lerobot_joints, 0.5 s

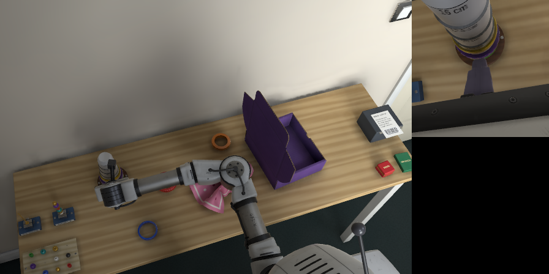R joints 5 103 -95 95 -113 82 89, 764 372 78, 57 5 -82, 8 -100 0, 0. Torso joints 555. Base. Camera 77 261 1359, 52 -17 -84, -28 -96 2
{"j1.pos": 5.1, "j2.pos": 102.7, "j3.pos": -95.2, "j4.pos": 94.8, "j5.pos": -112.7, "j6.pos": 81.5, "j7.pos": 88.6, "grip.pos": 0, "t1.pos": 555.1, "forward.pos": 0.0, "left.pos": 0.0, "turn_left.pos": 0.0}

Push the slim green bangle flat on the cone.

{"j1.pos": 4.6, "j2.pos": 100.3, "j3.pos": -97.7, "j4.pos": 94.9, "j5.pos": -115.5, "j6.pos": 79.8, "j7.pos": 90.2, "grip.pos": 0, "t1.pos": 555.2, "forward.pos": 0.0, "left.pos": 0.0, "turn_left.pos": 0.0}
